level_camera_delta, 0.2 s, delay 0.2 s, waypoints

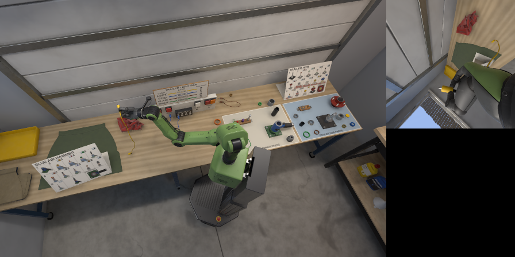R -438 998 642, -94 -33 1, -32 92 24, 2, tips 16 34 106, 19 57 108, 6 46 62, -10 43 56. Base. Camera 1600, 0 89 46, 100 0 0

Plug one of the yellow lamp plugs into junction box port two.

R526511508500502495498t503519489i503483489m500499501r500499501
